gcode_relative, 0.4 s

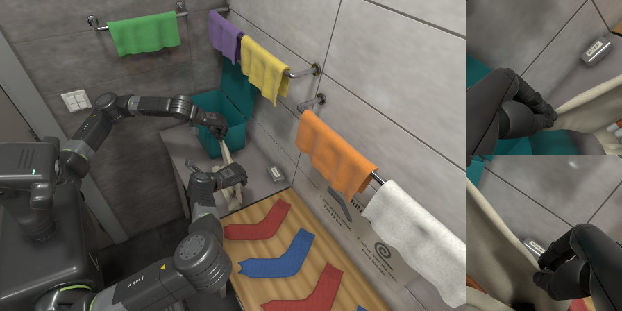R 599 84 960, 38 21 -90, 90 14 41, 0, tips 16 42 124, 20 55 125, 4 51 124, -13 48 122, -28 50 110. L 612 257 1019, 16 7 -99, -97 18 -14, 0, tips 13 -45 125, 23 -47 125, 5 -52 128, -13 -47 122, -27 -49 109. Base. Camera 310 -476 1755, 30 61 -73, 90 -44 0

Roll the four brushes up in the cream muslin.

T1 G91 G1 X24.5 Y-4.6 Z-5.8 A-0.1 B0.2 C0.1 S0.0
T2 G91 G1 X34.4 Y-4.8 Z-13.0 A1.4 B-1.1 C0.0 S0.0
